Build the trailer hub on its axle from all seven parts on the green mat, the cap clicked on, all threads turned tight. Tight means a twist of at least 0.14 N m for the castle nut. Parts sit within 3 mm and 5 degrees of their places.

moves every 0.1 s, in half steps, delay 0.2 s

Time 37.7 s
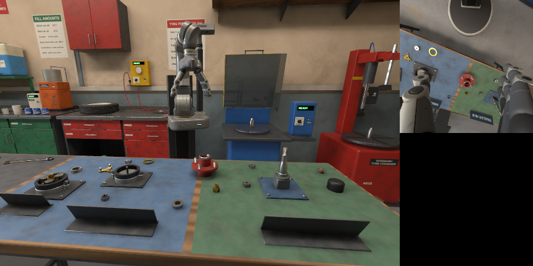C515 R486509494500600500597500526152t500408676i530590678m500590678r470590678e469435591

hold
B504500501
B513500503
B526500507
B539500510
B549501512
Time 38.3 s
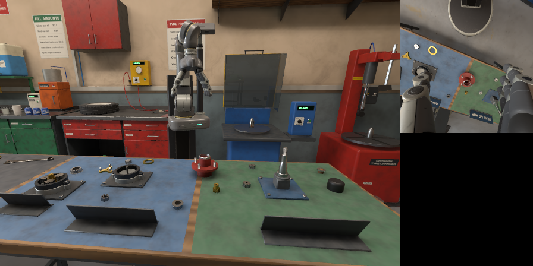C515 R488508491500600500596500527152t500408676i530590678m500590678r470590678e470435589

B556501514
B560501514
B561501514
B559501514
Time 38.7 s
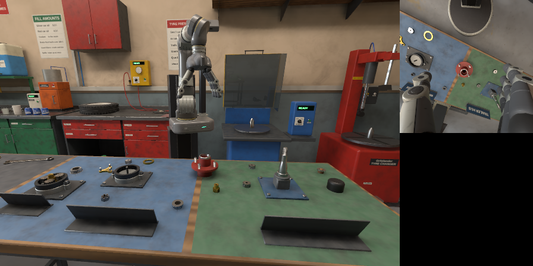C515 R499509470500600500595500530152t500408676i530590678m500590678r470590678e476435570

B555501512
B548500511
B537500508
B525500507
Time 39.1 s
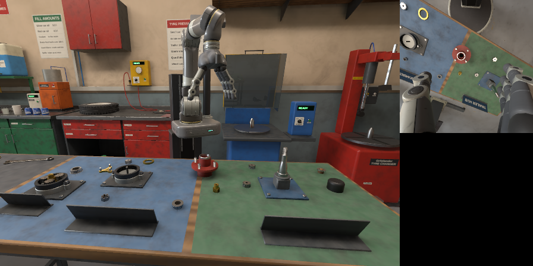C515 R512509447500600500594500534152t500408676i530590678m500590678r470590678e485435545

B512500504
hold
hold
hold
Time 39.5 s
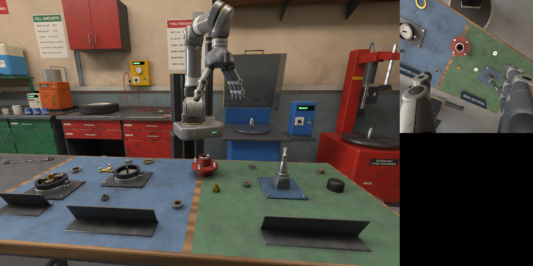C515 R517509439500600500593500536152t500408676i530590678m500590678r470590678e490435534

hold
hold
hold
Ri500501500r500501500
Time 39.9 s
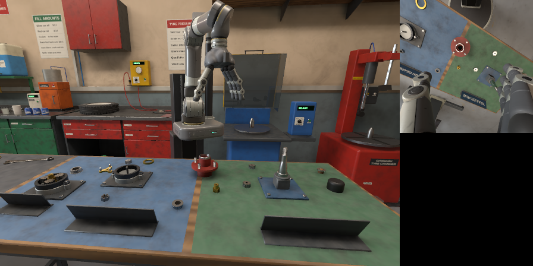C515 R517509439500600500593500536152t500408676i530590678m500590678r470590678e490435534

Ri500508497r500508497
Ri500517491r500517491
Ri500528483r500528483
Ri500523485r500523485
Ri500517488r500517488
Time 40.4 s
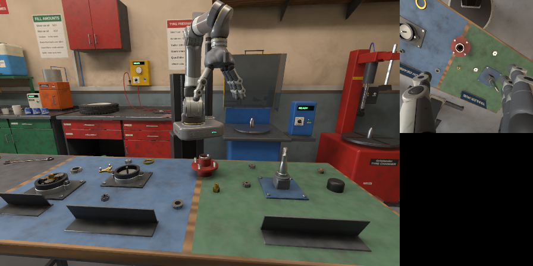C515 R517509439500600500593500536152t500408676i530602673m500590678r470602673e490435534

Ri500508493r500508493
hold
Ri500502498r500502498
R494500503t500506500m500494500
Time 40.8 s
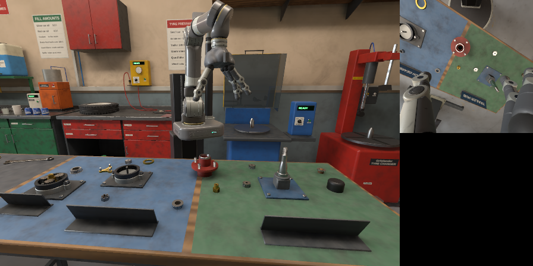C515 R517509439500600500593500536152t500407676i530623658m500590678r470623658e490435534

R481504510t500512500m500488500
R461512517t500511500m500489500
R440528527t500510499m500490499
R423544535t500508499m500490499
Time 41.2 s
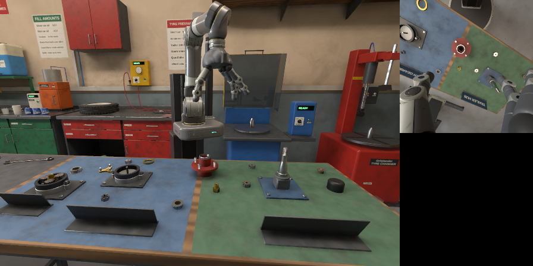C515 R514509441500600500593500536142t500416677i530624657m500581679r470624657e489435536

R411556540500504500500t500507500m500489500
R409564542500510500500t500506500m500488500
R409568542500516502500t500507500m500488500
R409570542500520502500t500507500m500488500
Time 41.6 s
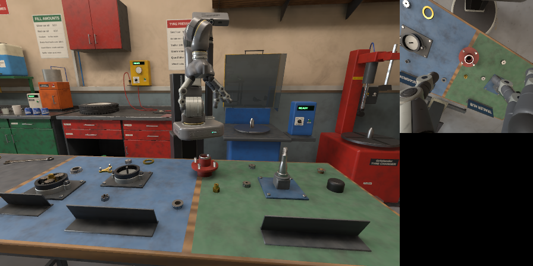C515 R499518447501600500594500535122t500425676i530624657m500570678r470624657e488435545

R409570542500526500500t500508499m500488500
R409570540500530500500t500508500m500488500
R411572540500530502500t500509500m500488495
R413574540502532502500t500509500m500493497
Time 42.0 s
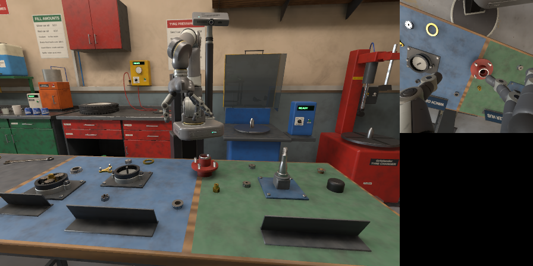C515 R476536458501600499599499517096t500434676i530624657m500553678r470624657e487436551

R413576540500532502500t500510500m500495494
R413576538500532502500t500510500
R415578537500530502500t500510499
R417580537500528502500t500511493
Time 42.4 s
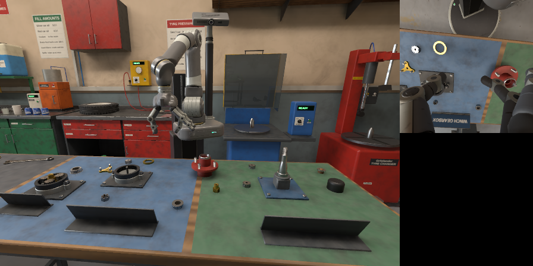C515 R456553467501600500600499493076t500443676i530624657m500542673r470624657e487436548

R421580535500524502500t500505500i500499501m500491498r500499501
R426580532500518502500t500499501i500501500m500500499r500501500
R440572525500514504500t500504498i500500501m500496499r500500501
R455562518500508504500t500516495i500495504m500485496r500495504
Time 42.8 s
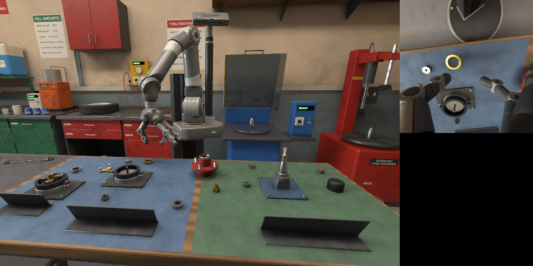C515 R438571475501600500596499472062t500453674i530624657m500538670r470624657e484435534

R473548512t500525492i500493506m500471491r500493506
R486532505498500502500t500499496i500502498m500507501r500502498
R496514500
Rt500487500m500521505
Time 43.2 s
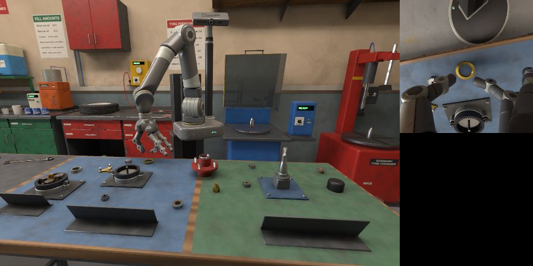C515 R430582479500600501595500467035t500465670i530621660m500524666r470621660e478437519

R500500500500500500500
hold
hold
R500516498
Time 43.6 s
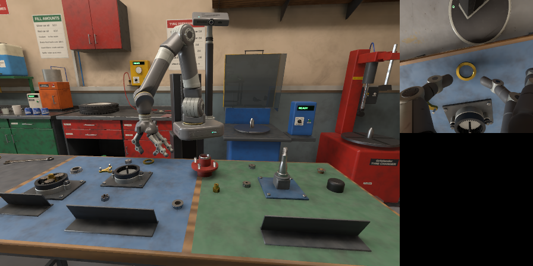C515 R430584479500600500594500467060t500458668i530625657m500541670r470625657e477437517

R500534496
R498542496
R498540498
R500532500
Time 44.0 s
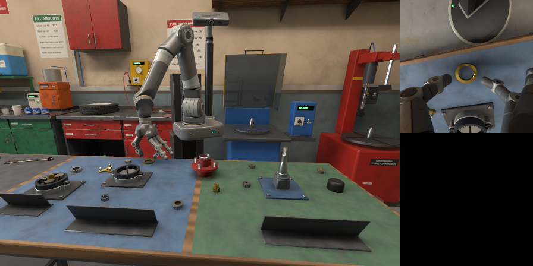C515 R429589478500600500594500467062t500456669i530625657m500542670r470625657e475439513

R502522500
R500510500
hold
hold
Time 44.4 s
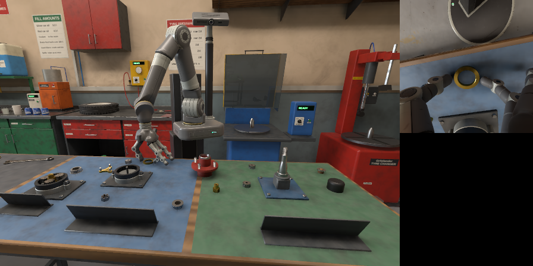C515 R429595478499600500594501467062t500457668i530625657m500542670r470625657e472441506

R502508500t500504496m500495493
R502512500t500505492
Rm500495493
R502506500m500495495
Rt500501500m500500499
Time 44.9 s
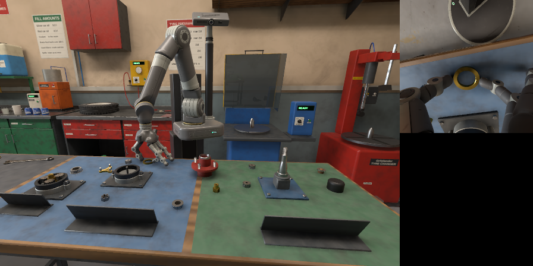C515 R429596478499600500594501467054t500460663i530625657m500537664r470625657e472441505

Rt500498506i500499501m500498500r500499501
Rt500500506i500494505m500496500r500494505
Ri500493506r500493506
R502500500t500504499i500492506m500494497r500492506
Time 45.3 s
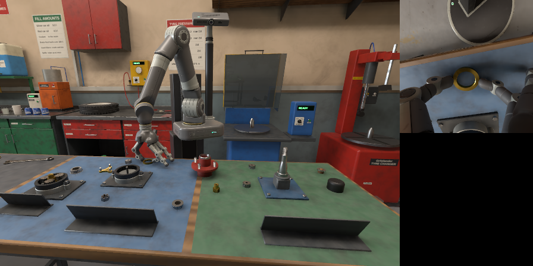C515 R429596478500600500594500467052t500461662i530624657m500535662r470624657e471442504

Ri500492506r500492506
R500500500t500504497i500493505r500493505
Ri500494504r500494504
R500498500t500504497i500494504m500494498r500494504
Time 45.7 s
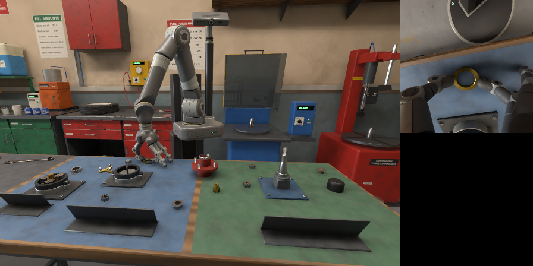C515 R429596478500600500594500467049t500461663i530615665m500534661r470615665e471441505

R500498500t500504497i500493504m500493498r500493504
R500494500i500494504r500494504
R500488500
R500480500t500504498i500496503m500493498r500496503
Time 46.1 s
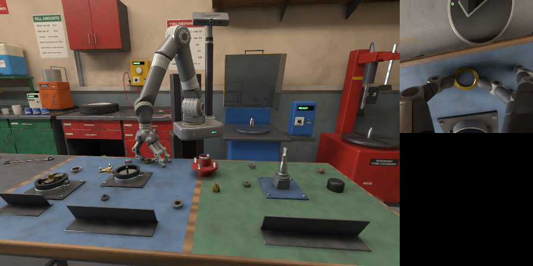C515 R429596478500600500595500467047t500463661i530607670m500533661r470607670e471441505

R500474500t500505497i500495503m500492498r500495503
R500468500t500506497i500494503r500494503
R500466500
R500478500i500495502m500491497r500495502
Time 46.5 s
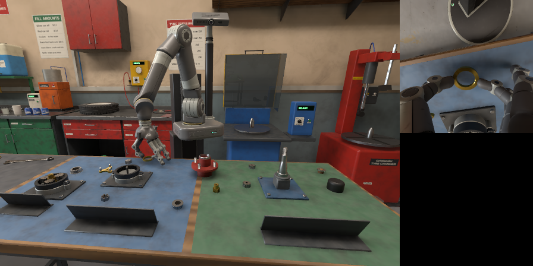C515 R429591478500600500595500467047t500463660i530602673m500533661r470602673e474440509

hold
hold
hold
hold
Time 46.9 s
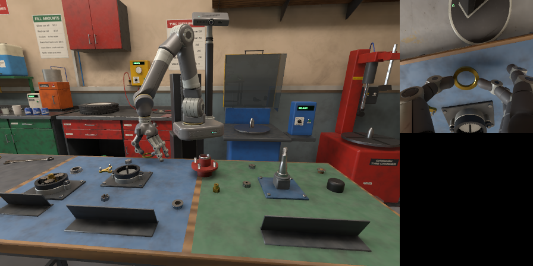C515 R429587478500600500595500467047t500463660i530597675m500534661r470597675e476438514

R504480500i500498501r500498501
R512458495
R529438487
R550428478
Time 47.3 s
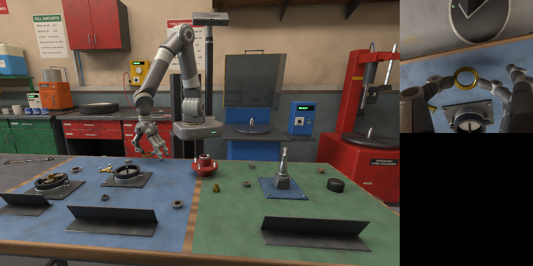C515 R430584478500600500594500467047t500463660i530595676m500534661r470595676e477438516

R572428468
R589434462
R599442457
R603448455
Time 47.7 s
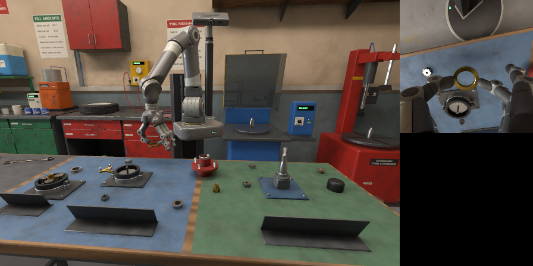C515 R443569472499600500594500467047t500463660i530595676m500534661r470595676e483435533

R605456455
R606460453
R610464452
R612468452
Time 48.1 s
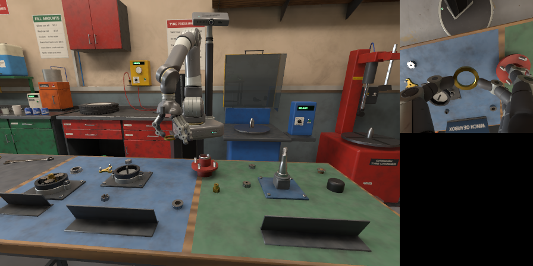C515 R465558463499600500594501467047t500463660i530595676m500534661r470595676e486435543

R610472452
R610474450
R612476450
R614478452
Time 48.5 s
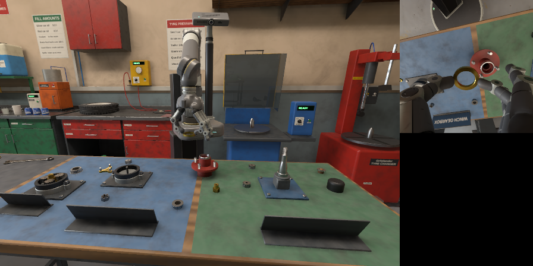C515 R486551454499600500594501467047t500463660i530595676m500534661r470595676e487435540

R614480452
R612484450
R612486450
R612486450
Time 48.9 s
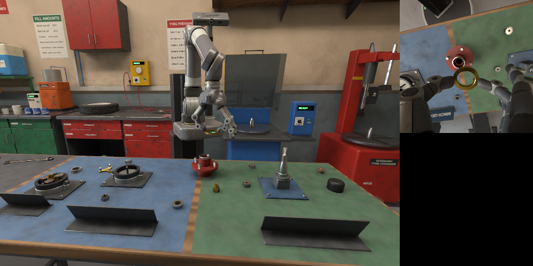C515 R511546443499600500594501467047t500463660i530595676m500534661r470595676e490435530

R612488452
R614492452
R612494450
R612496452
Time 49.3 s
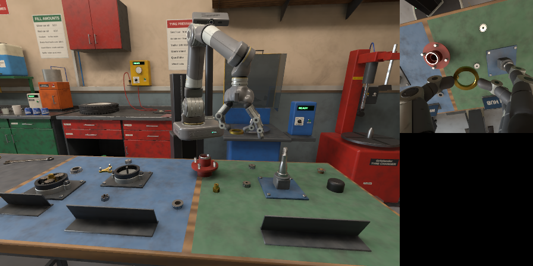C515 R539543431499600501594501467047t500463660i530595676m500534661r470595676e496438514

R610502452
R607506455e546540430
R591512460
R571516466
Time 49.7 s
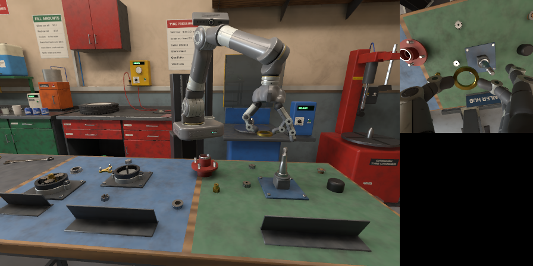C515 R564542420499600501594501467047t500463660i530595676m500534661r470595676e506444498

R548520478
R527522488
R510514495
R502504498
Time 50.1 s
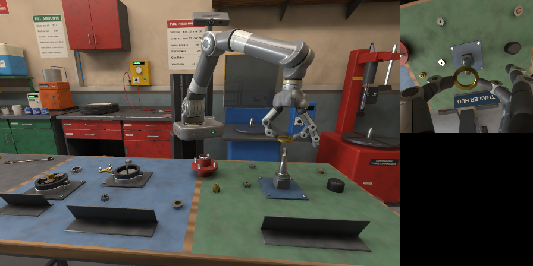C515 R577546414499600501594501467047t500463660i530595676m500534661r470595676e515453487

hold
hold
R498506500498500500500
R498514500
R498518500
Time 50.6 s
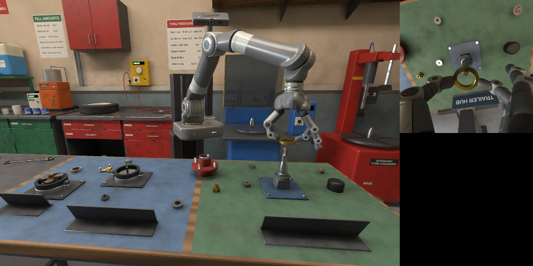C515 R579547414500600500595500467047t500463660i530595676m500534661r470595676e516453486

R498520500
R498528500
R500538500
R500556500
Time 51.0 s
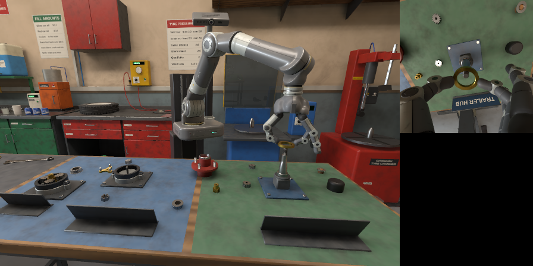C515 R579551414500600499595500467047t500463660i530595676m500534661r470595676e516454485

R500568500
R500572500
R500568500
R498556502
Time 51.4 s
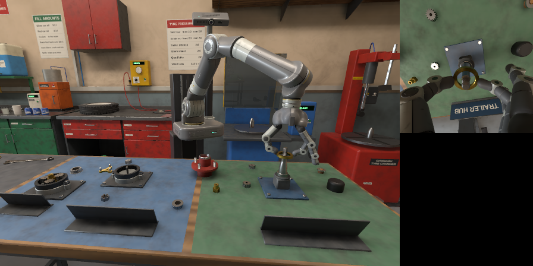C515 R579563413500600500594500467047t500463660i530595676m500534661r470595676e518457482

R498542502
R500528500
R500522500
R500520500
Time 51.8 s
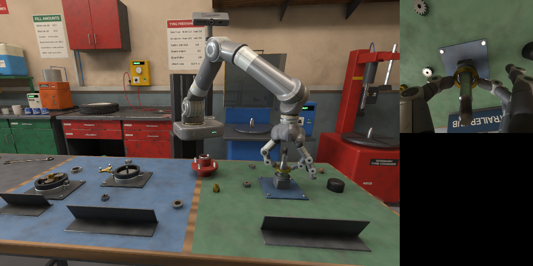C515 R578576414500600499594500467047t500463660i530595676m500534661r470595676e520460478

R498516500
R500508500
hold
R500500500
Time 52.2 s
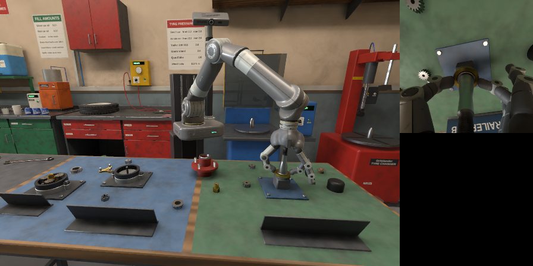C515 R578581414500600499595500467047t500463660i530595676m500534661r470595676e521462477

hold
Rt500505498m500492498
Rt500499503m500496502
Rt500482515i500498501m500519516r500498501
Rt500460519i500497502m500544519r500497502
Rt500453513i500496502m500553512r500496502
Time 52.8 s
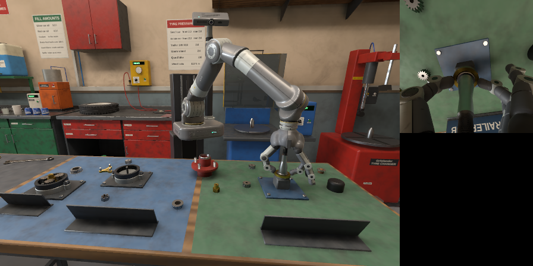C515 R579581414500600499595500467048t500462662i530594676m500533663r470594676e521462477

Rt500466503m500536501
hold
Rt500490497m500505499
hold
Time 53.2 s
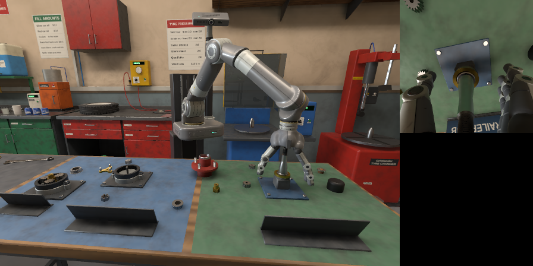C515 R578581414500600499595500467149t500415678i530591678m500587679r470591678e521462477

R500496500t500501499i500496500m500496500r500496500
R500480500t500511500i500488500m500488500r500488500
R500456500
R500428500t500509499i500490499m500490499r500490499
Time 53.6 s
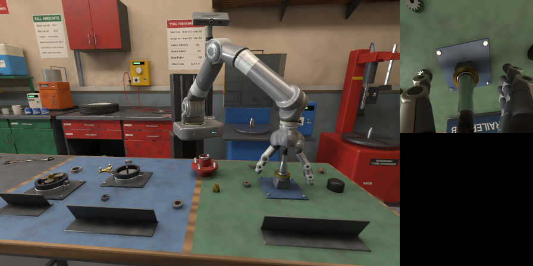C515 R578580414500600499595500467152t500411677i530587679m500587679r470587679e521462477

R498404500t500507499i500490499m500490499r500490499
R500388500t500506499i500489500m500489500r500489500
R494382501t500506499i500488500m500488500r500488500
R462400507t500507500i500488500m500488500r500488500
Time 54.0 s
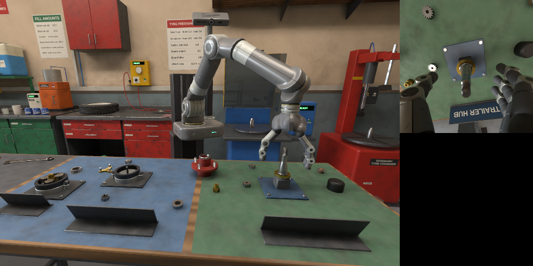C515 R578562413500600499595499467125t500423676i530572678m500572678r470572678e518457482

R425424512t500508500i500488500m500488500r500488500
R397450517t500508500i500488500m500488500r500488500
R383470520t500509500i500488500m500488500r500488500
R377484520t500510500i500489500m500489500r500489500
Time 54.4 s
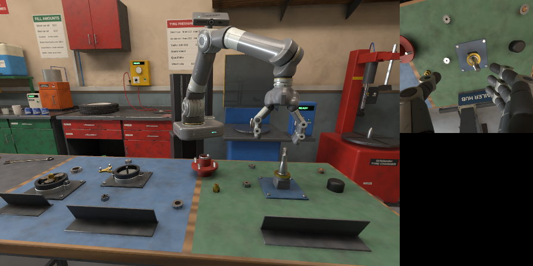C515 R567542415500600499595499467103t500431676i530558678m500557678r470558678e511449491

R375490521t500511500i500495500m500495500r500495500
R377494520t500511500i500496500m500496500r500496500
R377498520t500511500
R377500520t500510500
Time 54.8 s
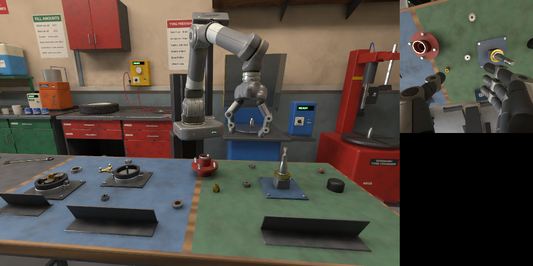C515 R540539420501600499595499467082t500441676i530547678m500547678r470547678e499441504

R377502520t500509499i500494499m500494499r500494499
R377504520t500502500i500499500m500499500r500499500
R377504520t500508499i500496500m500497500r500496500
R377506520t500501500i500502500m500502500r500502500
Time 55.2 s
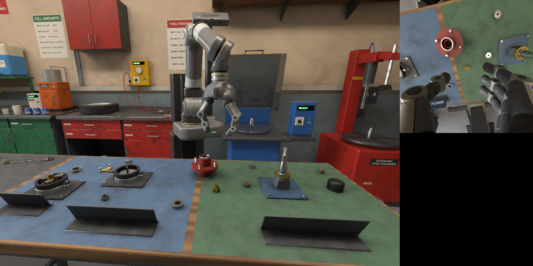C515 R517539424501600499595499467069t500451676i530544678m500544678r470544678e492437515

R377508520i500502500m500502500r500502500
R379510520
R379512520
R379512520t500499500
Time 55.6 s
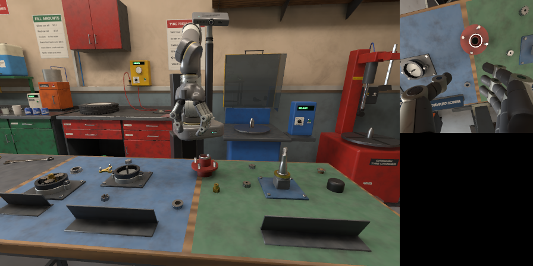C515 R486541429501600499595499468066t500455676i530544678m500544678r470544678e488436522

R379512520
R379514518
R379516518
R379518520
